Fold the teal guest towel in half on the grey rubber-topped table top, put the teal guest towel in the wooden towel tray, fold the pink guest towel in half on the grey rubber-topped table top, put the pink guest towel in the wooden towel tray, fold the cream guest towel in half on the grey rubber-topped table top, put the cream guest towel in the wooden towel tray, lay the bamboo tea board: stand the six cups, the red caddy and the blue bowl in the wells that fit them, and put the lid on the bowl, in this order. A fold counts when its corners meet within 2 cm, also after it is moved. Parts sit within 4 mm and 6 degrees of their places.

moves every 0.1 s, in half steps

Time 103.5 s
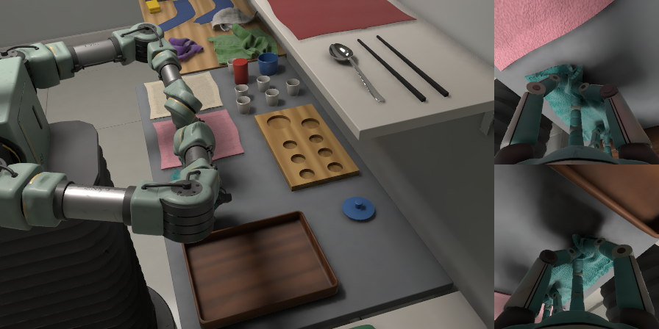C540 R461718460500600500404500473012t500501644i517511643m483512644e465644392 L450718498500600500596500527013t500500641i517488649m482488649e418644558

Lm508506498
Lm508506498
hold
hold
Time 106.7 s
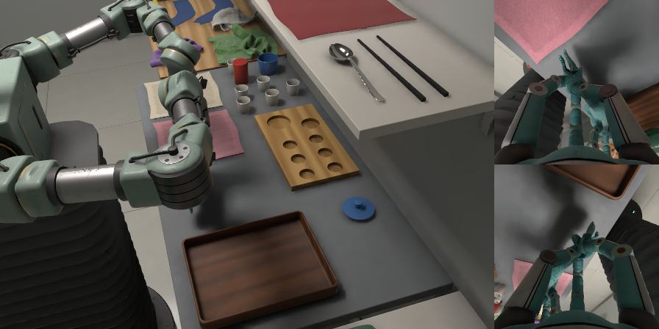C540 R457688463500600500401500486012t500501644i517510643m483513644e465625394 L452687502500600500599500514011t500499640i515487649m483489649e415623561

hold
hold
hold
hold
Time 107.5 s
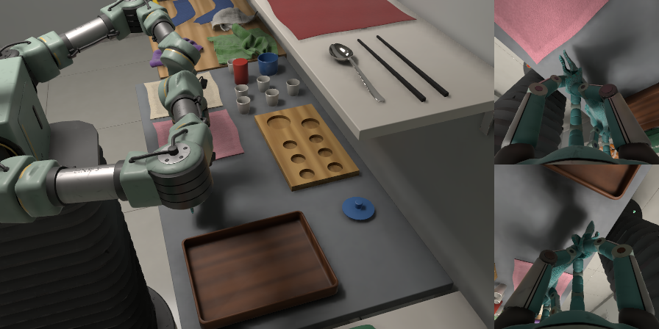C540 R457688463500600500401500487012t500501644i517510643m483513644e465625394 L452687502500600500599500513011t500499640i515487649m483489649e415623561

R494488521500512500500 L513488523500514500500
R494484527500516500500 L518486529500518500500
R494482532500518500500 L521484532500520500500
R494482532500520500500 L522482534501520499500
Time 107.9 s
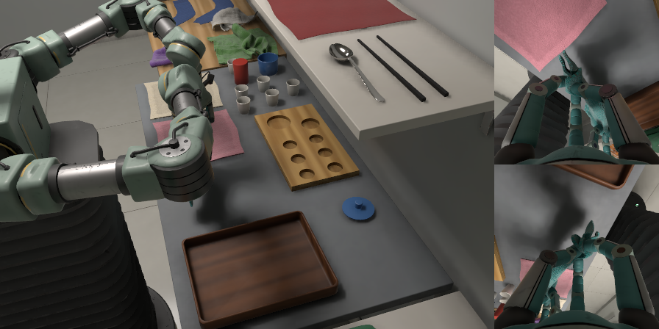C540 R457686468500600500400500496012t500501644i518510643m484513644e465624398 L455686507499600500600501504011t500499640i515487649m483489649e414621563

R495484528500518500500 L519484531501518499500
R496488522500516500500 L516486524501514499500
R496490514 L509490516500510500500
hold
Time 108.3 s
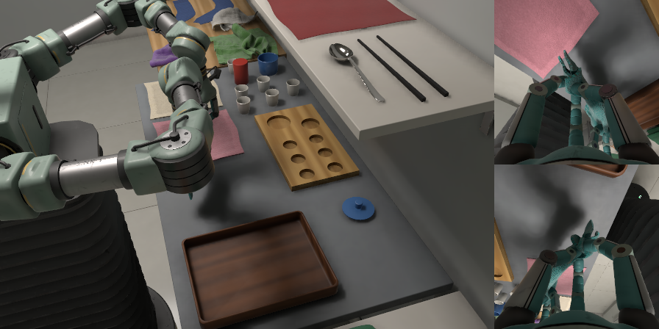C540 R457684471500600500400500503012t500501644i518510643m484513644e465624402 L458684510500600500600500496012t500499640i515487649m483489649e413619563

hold
hold
R499498499
hold
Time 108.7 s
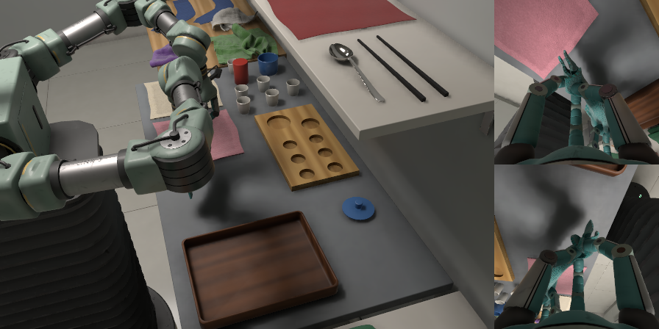C540 R456684472500600500400500504012t500501644i518510643m484513644e465624402 L458684511500600500600500496012t500499640i515487649m483489649e412619564

hold
hold
hold
hold
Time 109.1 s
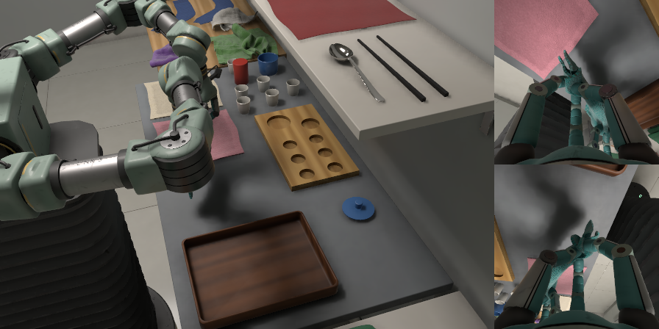C540 R457684472500600500400500504012t500501644i518510643m484513644e465624402 L458684511500600500600500496012t500499640i515487649m483489649e412619564

hold
B500500497
R500498497 B500499489
B501498476
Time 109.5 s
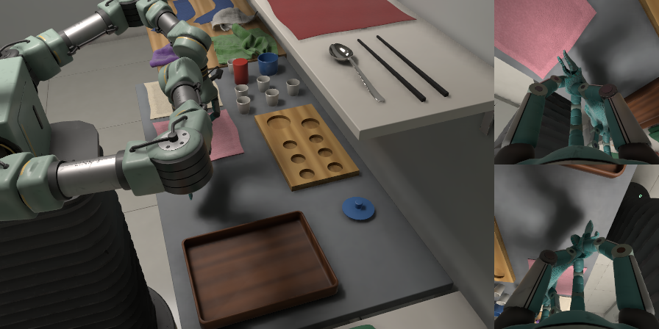C540 R457684470500600500400500505012t500501644i518509643m484513644e464624401 L459684509500600500600500494012t500498640i515487649m483489649e414619563

B501497463
Lt500493495 B501497450
B501496440
B502495431
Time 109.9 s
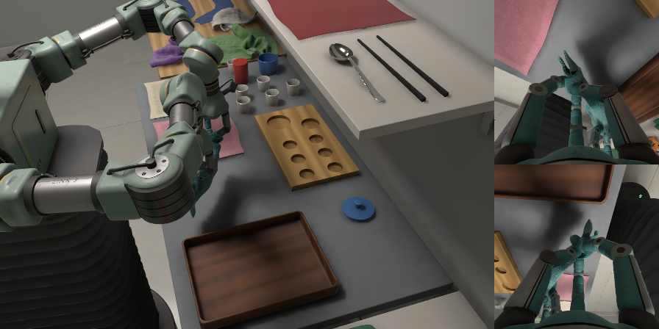C540 R460684452500600500402500520012t500501644i518509643m484514644e458624385 L468684491500600500598500479012t500498640i515487649m483490649e429619552

R496498498 B502494425
B502494421
Rt500517489 B502494418
B502494418
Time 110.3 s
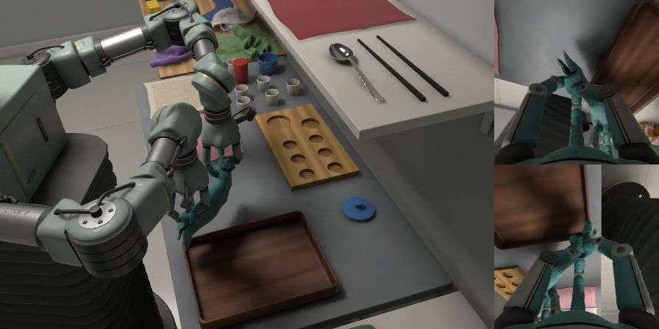C540 R459684425500600500409500541012t500501644i518508643m485515644e442624361 L475684461499600500591501458012t500498640i514487649m483490649e451619531

B501494420
Ri480491489 B501494425
Rm519482487 B502495432
B502496441
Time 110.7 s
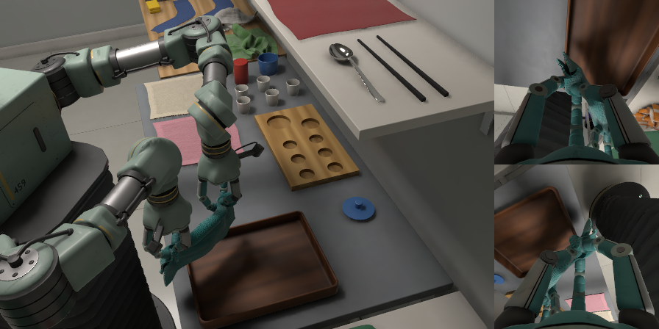C540 R453684401500600500419500559012t500501644i518508643m486515644e422624341 L476684433500600500580500440012t500498639i514487649m482490649e467619505

Rm519482487 B501496451
B501497463
B501498476
B500499489
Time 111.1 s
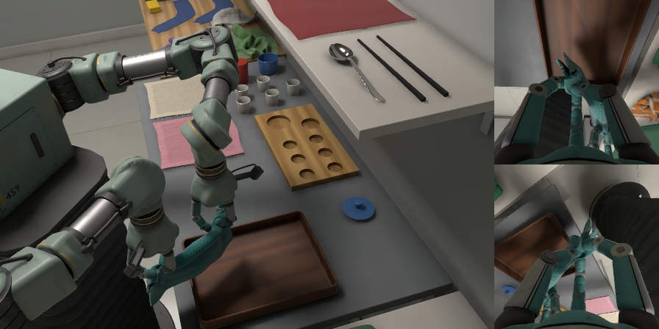C540 R448684390500600500425500567012t500501644i518507643m486516644e411624332 L474684419500600501574501433012t500498639i514486649m482490649e473619490

hold
hold
hold
hold
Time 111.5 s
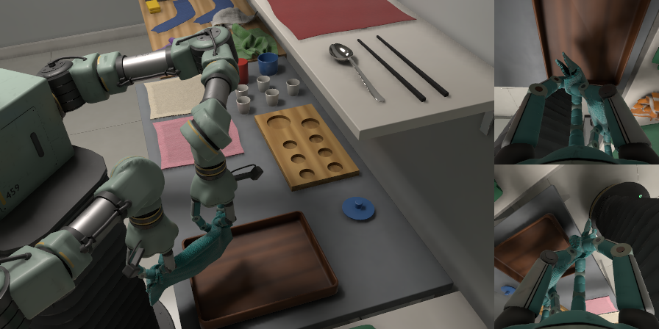C540 R448684391500600500425500567012t500501644i518507643m486516644e410624332 L474684420500600500574500433012t500498639i514486649m482490649e473619490

hold
hold
hold
hold
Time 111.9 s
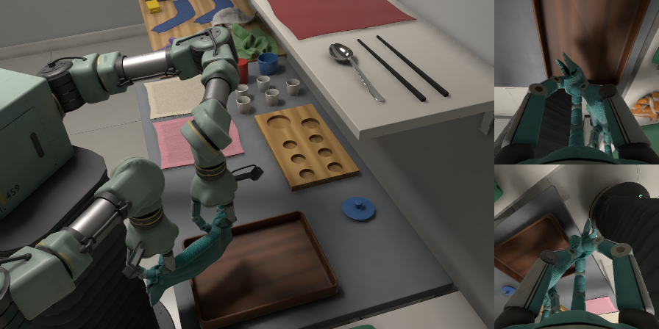C540 R448684391500600500425500567012t500501644i518507643m486516644e410624332 L474684420500600500574500433012t500498639i514486649m482490649e473619490

hold
R499496501500502500500 L501498501
R501496504499504499500 L503498503499502499500
R502496509499506499500 L507498505499504499500
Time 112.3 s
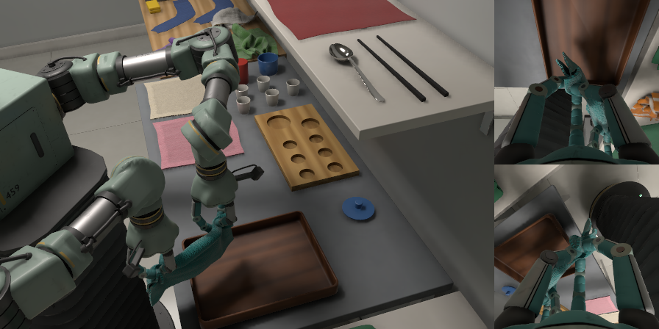C540 R448684391500600500426500567012t500501644i518507643m486516644e410624332 L475684420500600500574500433012t500498639i514486649m482490649e473619490

R504498510499506499500 L510498505499506499500
R505498514500508500500 L514498507500510500500
R507498517500510500500 L519498507500512500500
R510498523500514500500 L526498509500514500500
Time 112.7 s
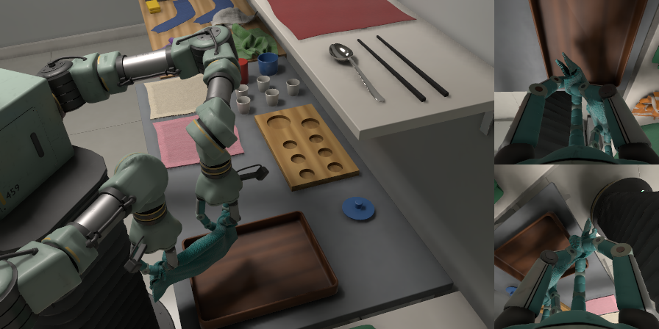C540 R450684393500600500429500571012t500501644i518507643m486516644e411624334 L477684421500600500570500429012t500498639i514486649m482490649e473619491

R514498528500516500500 L531498510500516500500
R517498531500520500500 L535498512500518500500
R518500535500522500500 L539498514500522500500
R520500538500524500500 L540500515500524500500
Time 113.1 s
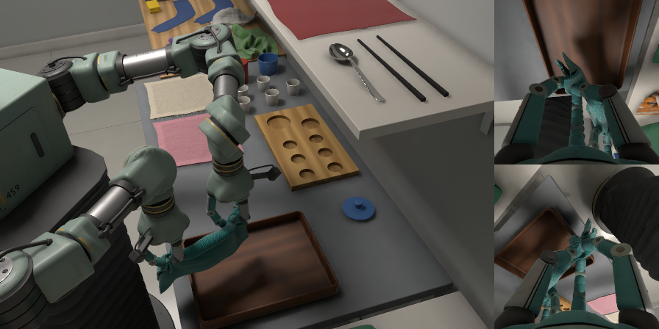C540 R453684398500600500437500578012t500501644i518507643m487516644e415625338 L483684422499600500563500422012t500497639i514486649m482491649e473618492

R522500540500524500500 L543500515500524497500
R523498541500524500500 L543500515500524497500
R523498541500524500500 L544498514500524497500
R524498543501526499500 L542498514500526500500
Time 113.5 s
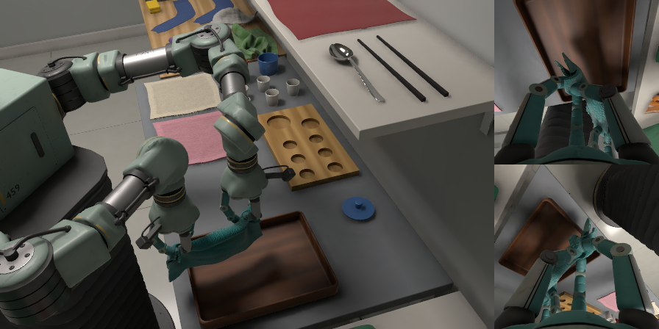C540 R457684404500600500448500585012t500501644i518507643m487517644e419625345 L490684425500600500552500415013t500497639i514486649m482491649e473618493

R524500543501526499500 L542498514500526500500
R524500543501526499500 L540498512500526500500
R524500543500526500500 L542498511500524500500
R526500541500524500500 L540500512500524497500
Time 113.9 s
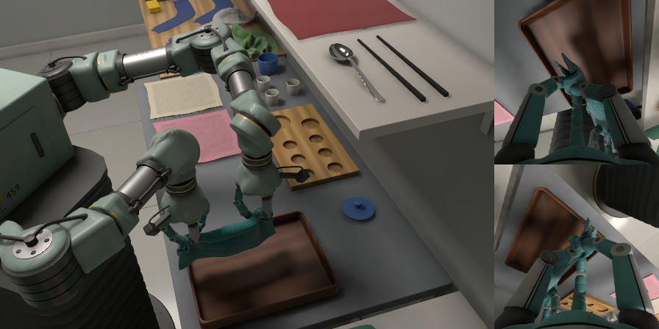C540 R462685411500600500460500592012t500501644i518506643m488517644e422627352 L497685427499600500540500408013t500497639i514486649m482491649e473618493

R526504541500522500500 L540504512500522497500
R525512537500518500500 L536512514500520497500
R525520531500516500500 L533520513500514500500
R524528527 L529528512500510500500
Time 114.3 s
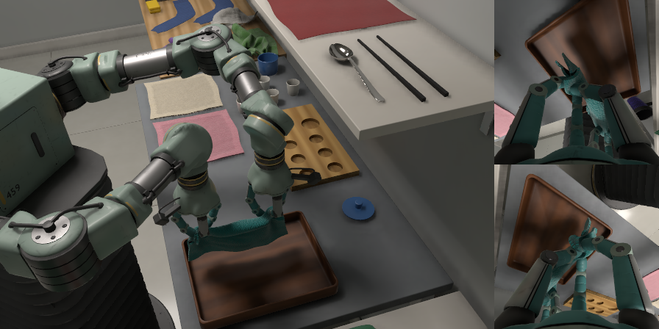C540 R466687417499600500469500595012t500501644i518506643m488517644e425628359 L503687429500600500530500405013t500497639i514486649m482491650e473619492

R524534521500508497500 L526534512500508500500
R520538514 L525538507
R518542505499504499500 L521538503
R516542494500502500500t500517489 L517540493
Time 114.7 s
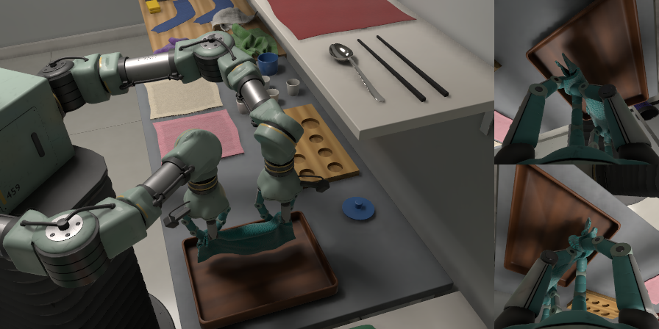C540 R470693419500600499472501596012t500501644i518506643m488517644e427632363 L508693430500600500528500404013t500497639i514486649m482491650e474623491

R514542485 L515540484
R511540477 L513540475
R510538469t500517488 L510538469
R509536465 L509534465
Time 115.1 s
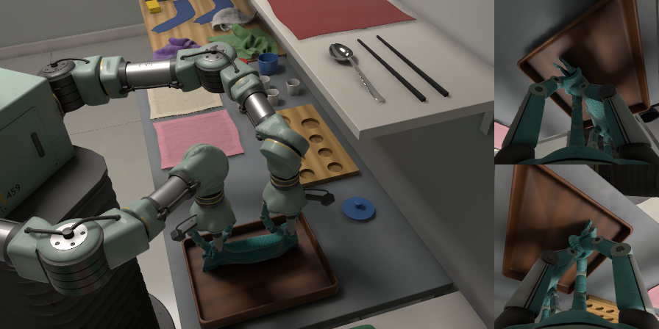C540 R472700416500600500472500596012t500502644i519506643m488517644e427636363 L510700426500600500528500404013t500497639i514486649m482491650e474627487

R508534461 L509532462
R508532461 L509532462
R507534462 L508532461
R508534464 L508532464
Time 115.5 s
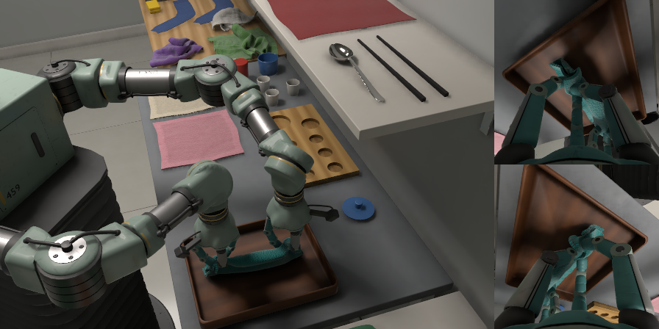C540 R474705410500600500472500596012t500502644i519506643m488517644e426640360 L512705420500600500528500404013t500497639i514486649m482491650e474631480

R508532464 L506532465
R506530468 L506530468
R505528469 L506528471
R503524473 L504524475
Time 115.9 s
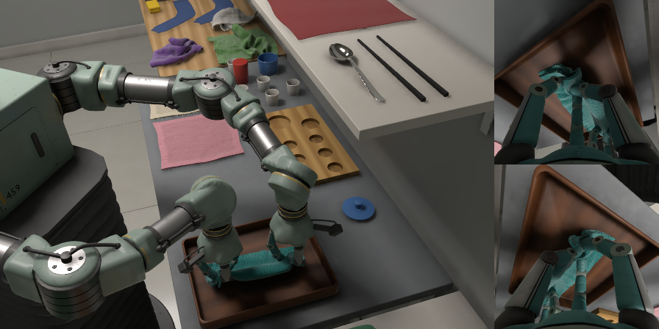C540 R476711405500600500472500596012t500502644i519506643m488517644e425643357 L513711415500600500528500404013t500497639i514486649m482491650e473635473

R503522476 L503520479
R503516482 L501516483
R501514486 L501512486
R499508490 L502508490
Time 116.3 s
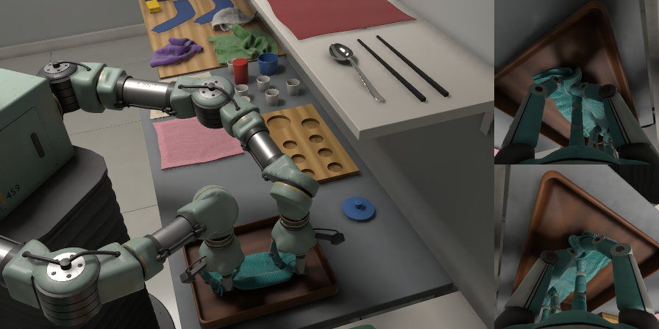C540 R476714402500600500472500596012t500502644i519506643m488517644e424645356 L514714412500600500528500404013t500497639i514486649m482491650e472638468

R499506493 L501506492
hold
R497500497 L496500498500502500500
hold
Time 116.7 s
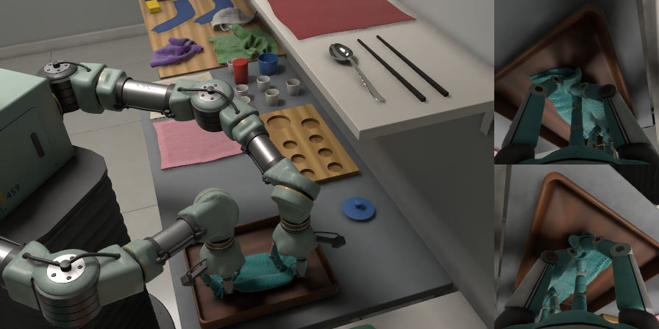C540 R477715401500600500472500596012t500502644i519506643m488517644e424646356 L514715411500600500527500404013t500497639i514486649m482490650e472639467

hold
hold
hold
hold
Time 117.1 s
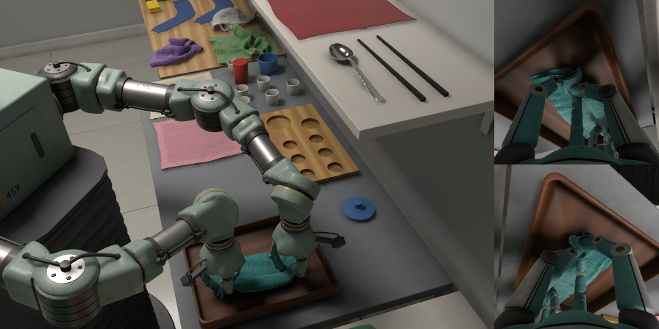C540 R477715401500600500472500596012t500502644i519506643m488517644e424646356 L514715412500600500527500404013t500497639i514486649m482490650e472639467

hold
hold
hold
hold
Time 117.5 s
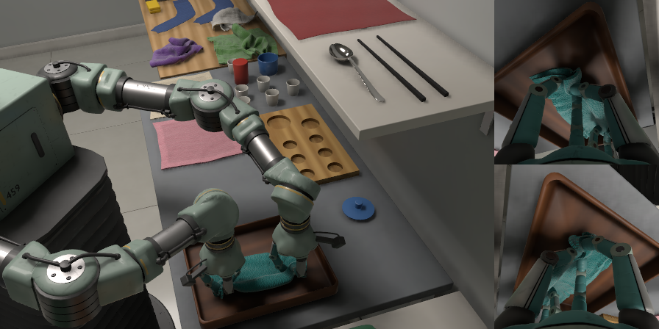C540 R477715401500600500472500596012t500502644i519506643m488517644e424646356 L514715412500600500527500404013t500497639i514486649m482490650e472639467

hold
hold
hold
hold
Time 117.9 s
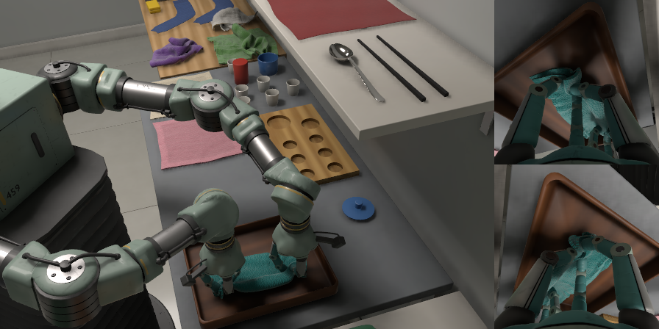C540 R477715401500600500472500596012t500502644i519506643m488517644e424646356 L514715412500600500527500404013t500497639i514486649m482490650e472639467

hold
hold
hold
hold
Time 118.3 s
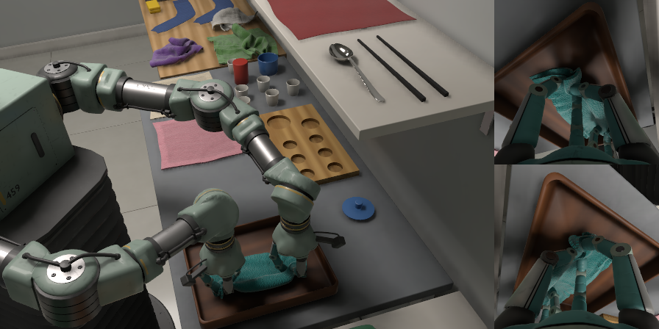C540 R477715401500600500472500596012t500502644i519506643m488517644e424646356 L514715412500600500527500404013t500497639i514486649m482490650e472639467

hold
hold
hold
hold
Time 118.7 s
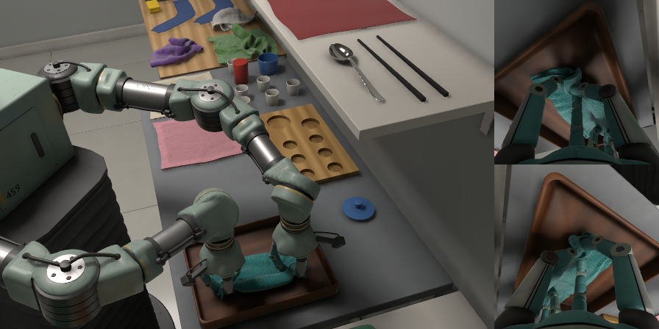C540 R477715401500600500472500596012t500502644i519506643m488517644e424646356 L514715412500600500527500404013t500497639i514486649m482490650e472639467

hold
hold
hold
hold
